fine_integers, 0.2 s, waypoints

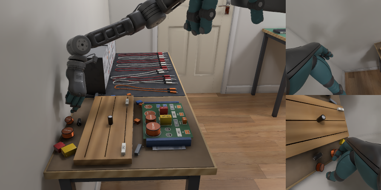R 619 -310 84, 43 -24 -87, -4 96 -29, 22, tips 15 21 125, 15 73 125, 6 43 74, -10 40 65. L 449 242 459, 0 0 -100, -100 0 0, 96, tips 15 12 123, 21 -106 124, 4 -106 125, -13 -107 122. Base. Camera 702 497 514, -38 -81 -45, -90 43 -1
61899,-30951,8437,-1372,26763,-3807,2239,1452,2064,12474,1502,7276,12535,619,4330,7430,-1014,4008,6548,44904,24234,45943,-22211,22208,-3,9600,1512,1203,12308,2107,-10567,12423,401,-10621,12530,-1250,-10690,12154,0,0,0

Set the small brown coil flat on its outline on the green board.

63403,-31843,4789,-742,26554,-3980,2161,1474,2125,12379,1445,7285,12527,658,4372,7345,-1012,4007,6557,44867,24248,45930,-22215,22216,0,9600,1512,1203,12308,2107,-10567,12423,401,-10621,12530,-1250,-10690,12154,6,7,1
